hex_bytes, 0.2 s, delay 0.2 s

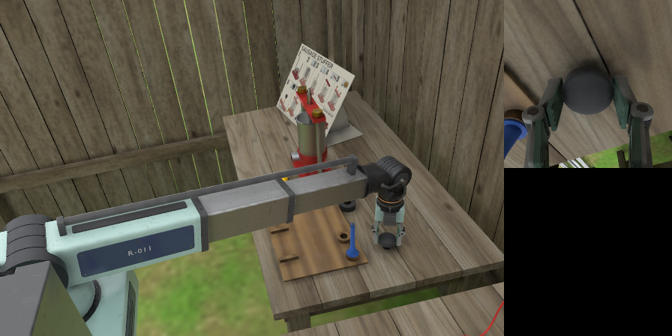R 265 909 880, 0 100 0, 97 0 -25, 47. Base. Camera 936, -7 57 81, 99 13 0

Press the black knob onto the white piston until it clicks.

8037FA77B8008008009E0800800800
